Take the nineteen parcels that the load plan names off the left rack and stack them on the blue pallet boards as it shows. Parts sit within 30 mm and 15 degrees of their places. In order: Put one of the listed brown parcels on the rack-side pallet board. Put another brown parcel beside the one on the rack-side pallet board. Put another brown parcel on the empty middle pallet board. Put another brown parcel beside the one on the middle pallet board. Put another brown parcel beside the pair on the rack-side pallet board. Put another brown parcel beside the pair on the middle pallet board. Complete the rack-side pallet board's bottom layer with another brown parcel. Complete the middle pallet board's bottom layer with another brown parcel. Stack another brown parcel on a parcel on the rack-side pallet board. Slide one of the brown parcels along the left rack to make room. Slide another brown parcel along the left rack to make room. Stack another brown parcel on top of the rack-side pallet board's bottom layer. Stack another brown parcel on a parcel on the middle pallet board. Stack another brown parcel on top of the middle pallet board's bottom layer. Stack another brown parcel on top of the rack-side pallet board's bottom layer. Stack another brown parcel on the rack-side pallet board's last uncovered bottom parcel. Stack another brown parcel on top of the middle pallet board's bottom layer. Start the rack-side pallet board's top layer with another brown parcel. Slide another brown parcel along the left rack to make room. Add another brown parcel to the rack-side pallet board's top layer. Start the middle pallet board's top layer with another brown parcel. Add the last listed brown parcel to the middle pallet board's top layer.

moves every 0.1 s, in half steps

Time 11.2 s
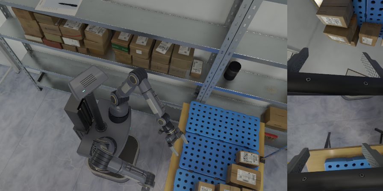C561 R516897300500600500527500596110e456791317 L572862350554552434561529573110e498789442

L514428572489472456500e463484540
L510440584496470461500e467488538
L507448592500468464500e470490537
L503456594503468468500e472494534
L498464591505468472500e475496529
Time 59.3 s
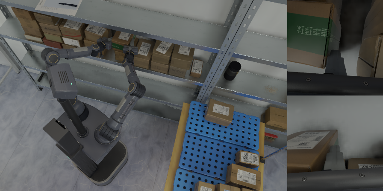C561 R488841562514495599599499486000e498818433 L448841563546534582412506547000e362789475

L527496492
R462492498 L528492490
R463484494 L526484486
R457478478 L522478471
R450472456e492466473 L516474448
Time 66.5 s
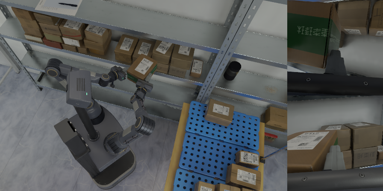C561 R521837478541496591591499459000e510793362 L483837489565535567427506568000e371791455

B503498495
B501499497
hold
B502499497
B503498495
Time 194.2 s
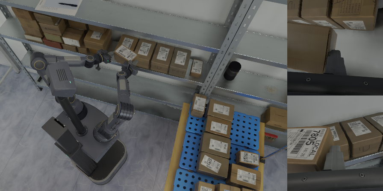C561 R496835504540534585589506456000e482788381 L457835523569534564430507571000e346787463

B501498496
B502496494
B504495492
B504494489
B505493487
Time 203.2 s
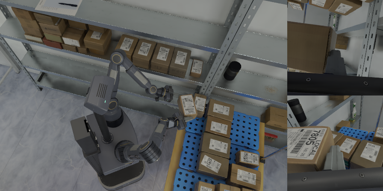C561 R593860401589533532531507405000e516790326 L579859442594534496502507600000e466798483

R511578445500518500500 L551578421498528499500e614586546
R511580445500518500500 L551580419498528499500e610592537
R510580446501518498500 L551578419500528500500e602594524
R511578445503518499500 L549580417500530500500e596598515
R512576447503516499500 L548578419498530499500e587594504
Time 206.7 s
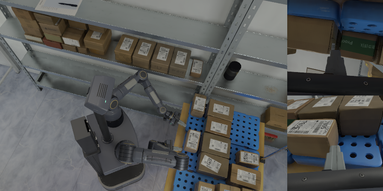C561 R582929370594533501498507400000e567857329 L594929417583533456544507589000e504877499

R444426508499476497500 L435426516e469428535
R443418505499472497500 L433418517500498500500
R448424505499476497500e483426493 L438426516500498500500
R466452503498486499500 L460452509
R486480503500494500500
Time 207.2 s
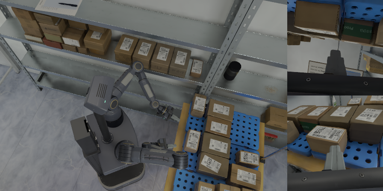C561 R570913371593533518517506402000e563841328 L580913421584533458543507590000e496859506

hold
hold
L489474502500494500500
L480446508500488500500
L468412512500482500500e483406493
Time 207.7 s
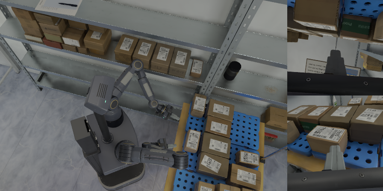C561 R570913371593533518517506402000e563841327 L578906422586533462538507592000e495853505

L461392514499478502500e471384485
L455376516499476502500e459364472
L455378516502476501500e447362461
L457378517502476501500e431362453
L456378518500474500500e413364443
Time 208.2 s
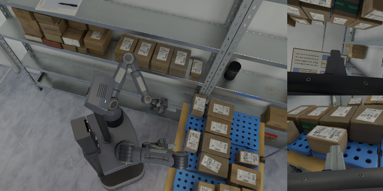C561 R571913371593533518517506402000e563841327 L568875426592535481517507598000e483820498

L454378517499474502500e395372430
L454378517499474502500e377384421
L454378517501474503500e360398407
L455380520502474501500e353418397
L454380517500476500500
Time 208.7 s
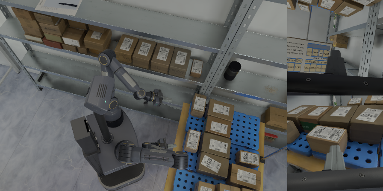C561 R571913371593533518517506402000e563841327 L557847430593536501496507600000e450791476

L455386516499476502500
L462402513499480502500
L470428508499486502500
L483460508497492501500
hold
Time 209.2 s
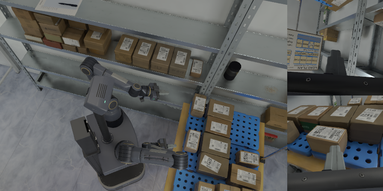C561 R570913371593533518517506402000e563841327 L549826433592537514482508598000e425786455

L496498502500498500500
hold
hold
L497500501
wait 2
R502496501
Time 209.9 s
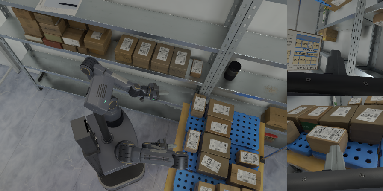C561 R571913371593533518517506402000e563841327 L549826433592537515481508598000e425786455

R505492503498498499500
R509488504497496498500
R513482506497496498500e486464503
R519476508496496495500e484452506
R524468511496494495500e474442506
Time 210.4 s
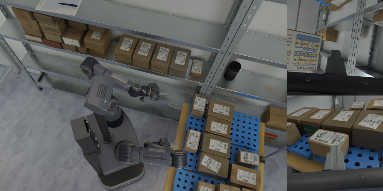C561 R575909373593531520520503402000e560834328 L549826433592537515481508598000e425786455

R525464513495494497500e467434502
R527456514493492495500e460426499
R528450516495492494500e452424499
R530442516495492494500e441420498
R529434518496492495500e432418497
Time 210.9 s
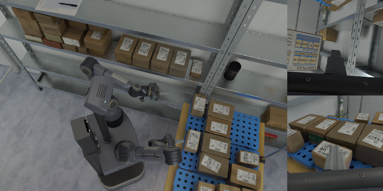C561 R582897376593528525527497404000e549815328 L549826433592537515481508598000e425786455

R526426518496492495500e421420495
R522418520497492493500e412422491
R515414520499492494500e405428486
R511408520502492494500e400436483
R504402519502492494500e394444481
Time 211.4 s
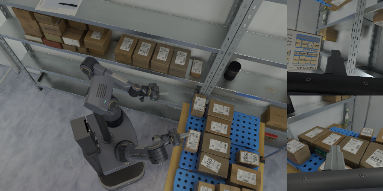C561 R588875382592523531533495406000e526796325 L549826433592537515481508598000e425786455

R496400519502492494500e389454478
R488400521505490493500e390464473
R482402519506488495500e391476471
R474402516506488495500
R468404515506488495500
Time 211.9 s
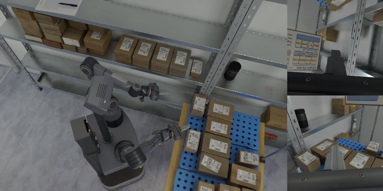C561 R585852386590518539540497409000e498787318 L549826433592537515481508598000e425786455

R464410514506488495500
R460418512506488495500
R459422511507488493500
R458430508508490496500e429518469
R459442506507490497500
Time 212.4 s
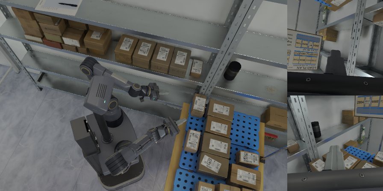C561 R574830389586511550550500413000e475789311 L549826433592537515481508598000e425786455

R462450506505490496500
R469460503503492495500
R476468503502494497500
R482478502503496499500
R490488500
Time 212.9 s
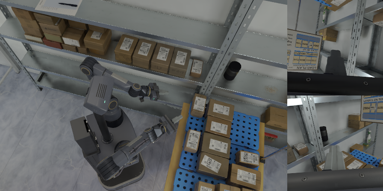C561 R567822390583507555555502416000e465793306 L549826433592537515481508598000e425786455

hold
R499498502
hold
hold
B500501501
B499505506
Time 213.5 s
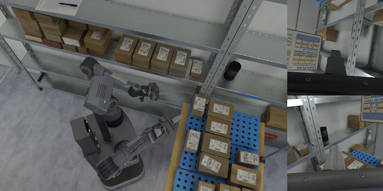C561 R567821390583507555555502417000e464793306 L549826433592537515481508598000e425786455

B497512515
B494521526
B491530537
B488539547
R495498504499500497500 B486545555
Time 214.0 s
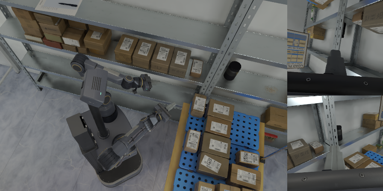C561 R556821415576507565565502424000e464793318 L533826456589537526469508595000e410786462

B484551563
B482555570
R496498499500500500500 B480559575
B478563580
B477567583
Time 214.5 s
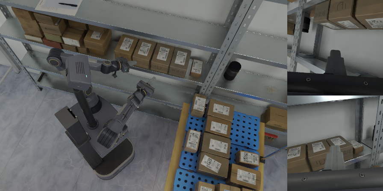C561 R523821464556507583583501444000e460794345 L490826498579537548445508583000e372786471

B477568585
B477567585
R499498497 B477566584
B479563579
B480561577
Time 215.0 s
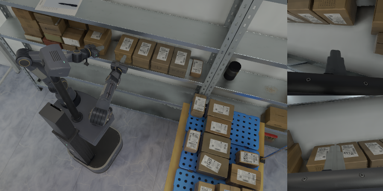C561 R471821508529507595596501471000e446794375 L429826530562537570423508564000e324786469

B481556571
B484550563
B486545556
B488538548
B491531538
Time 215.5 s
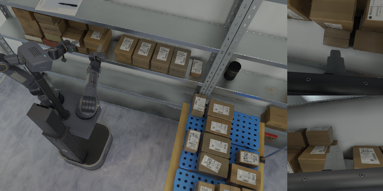C561 R428821527509507599600501491000e431794394 L383826540546537581412508547000e291786459

B494522527
B497514516
hold
hold
hold
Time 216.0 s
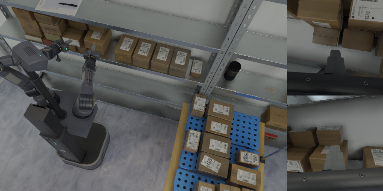C561 R420821530505507600600501495000e426794398 L374826541543537582410508543000e283786455

hold
hold
hold
hold
R504500498 L505498503496494488500
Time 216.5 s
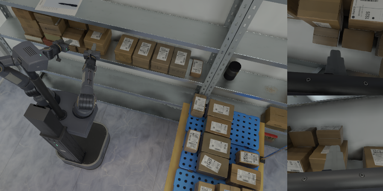C561 R420821530505507600600501495000e426794398 L374826541543537583410508543000e283786455

R508500496500498500500 L512498508493488475500
R512498493500496500500 L521496515487480459500
R515498493500494500500 L526494518483476447500
R517498492500494500500 L530492520483474440500
R517500492500494500500 L530492520483474440500
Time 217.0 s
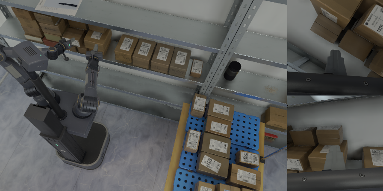C561 R424821528501507600600501499000e431796395 L381825546541530586416550522000e281788478

R518500491500494500500 L531494519483472440500
R517500490500494500500 L529494518483472440500
R517498490500494500500 L529494518483472440500
R517498490 L526492518483472440500
R517498492500496500500 L526494518481472439500e547522562
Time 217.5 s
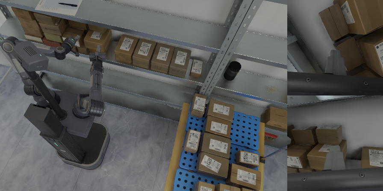C561 R428821526496507600600501504000e439802392 L388823551533525591451587494000e291794501

R517500492500494500500 L525496520483472440500
R516500491500494500500 L526496525484474443500
R514498490500496500500 L528496534486478449500
R507498493500496500500 L527498560491484467500
L528500587497492483500
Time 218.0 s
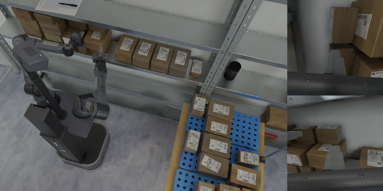C561 R432821525492507599600502508000e445807389 L396823562525524594492597477000e303799513

L526500603499498494500e523536545
L526500610e523540547
L525500612e527540542
L527500609e532538539
L526500603e534538535
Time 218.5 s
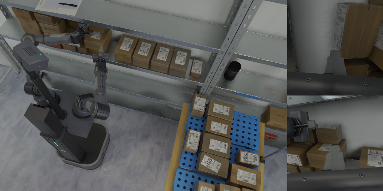C561 R432821525492507599600502508000e446807389 L403823588525525594494597476000e310809524

L525500595
L516500572
L508500544
R498498496 L502498518
hold
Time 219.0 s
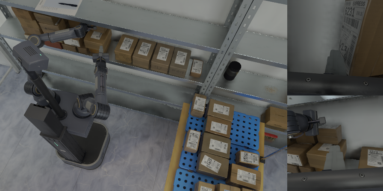C561 R432821525492507599600502508000e446807389 L407824604525524594494597476000e317815529

hold
hold
hold
hold
R496498499 L495498497
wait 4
L497502498
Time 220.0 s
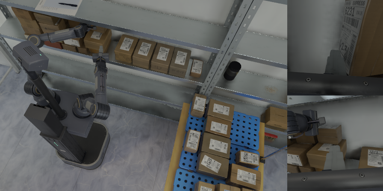C561 R432821525492507599600502508000e446807389 L407824604525524594494597477000e317815529

L497506498
L497510498
L498512499
L498512499
L497498498
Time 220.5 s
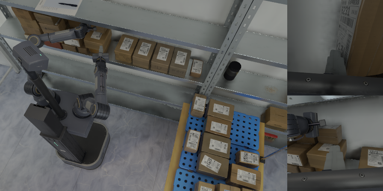C561 R432821525492507599600502508000e446807389 L407826604525524594494597477000e316816529

hold
hold
hold
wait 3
L498504499
L499508497
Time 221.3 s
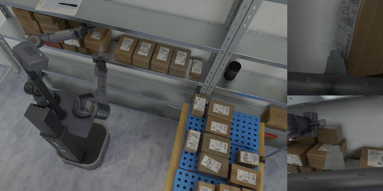C561 R432821525492507599600502508000e446807389 L407826604525524594494597477000e316815529

L507508490
L515506481
L524506475
L522504479
L512492486
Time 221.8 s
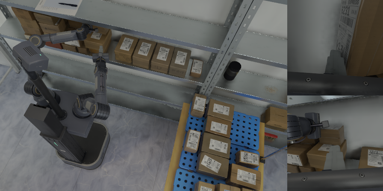C561 R432821525492507599600502508000e446807389 L411826600525523594494597478000e319815529

L506478492
L501478496
L497488498
hold
L497498498
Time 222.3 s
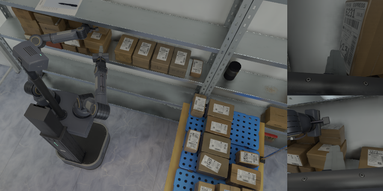C561 R432821525492507599600502508000e446807389 L412824600525524594494597477000e320814528

L495498497502502501500
R496502499 L491496492505506511500
R493508500497502501500 L484494484509510523500
R490514500494504501500 L474492475513518541500
R488518499492506502500 L467492470517524550500
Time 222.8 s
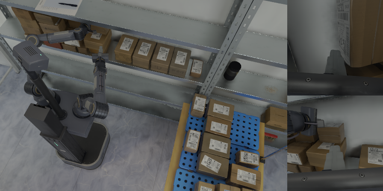C561 R431824525493509599600503506000e444805390 L408823596530523593472595485000e316811526

R486520500492506502500 L464492468520526555500e444472476
R487522501492506502500 L466492465519526557500e446472473
R489522502492504502500 L468494466519526557500
R491522503492504502500 L467496467519528557500
R496522509489506502500 L470514480519528557500
